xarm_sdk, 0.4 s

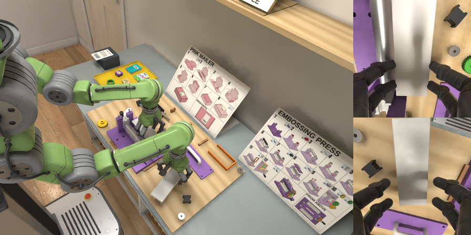R 433 -303 91, 0 0 -100, -29 96 0, 66, tips 18 -41 146, 18 41 146, -18 41 146, -18 -41 146. L 468 -88 99, 0 -1 -100, 100 -1 0, 49, tips 19 33 146, 18 -33 146, -18 -32 146, -18 33 146. Base. Camera 119 -595 895, 47 48 -74, 78 -63 9
right.set_servo_cartesian([433.4, -302.6, 91.4, 179.9, 0.0, -163.1])
right.set_gripper_position(444)
right.move_thumb(18.4, -41.1, 146.3)
right.move_index(18.4, 40.7, 146.3)
right.move_middle(-18.4, 41.0, 146.4)
right.move_ring(-18.4, -41.0, 146.3)
left.set_servo_cartesian([468.5, -88.3, 99.4, -179.9, 0.4, 89.7])
left.set_gripper_position(332)
left.move_thumb(18.6, 32.7, 146.1)
left.move_index(18.4, -32.5, 146.0)
left.move_middle(-18.4, -32.4, 145.9)
left.move_ring(-18.4, 32.7, 145.8)
base.move(0.0, 0.0, 0.0)

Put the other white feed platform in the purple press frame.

right.set_servo_cartesian([434.1, -301.3, 91.5, 179.9, 0.0, -163.1])
right.set_gripper_position(445)
right.move_thumb(18.4, -40.4, 146.3)
right.move_index(18.4, 40.2, 146.3)
right.move_middle(-18.4, 40.8, 146.4)
right.move_ring(-18.4, -40.9, 146.2)
left.set_servo_cartesian([469.2, -87.1, 99.6, -179.9, 0.3, 89.7])
left.set_gripper_position(227)
left.move_thumb(18.6, 17.0, 142.1)
left.move_index(18.4, -10.6, 140.0)
left.move_middle(-18.4, -9.6, 139.1)
left.move_ring(-18.4, 10.1, 139.8)
base.move(0.0, 0.1, 0.0)
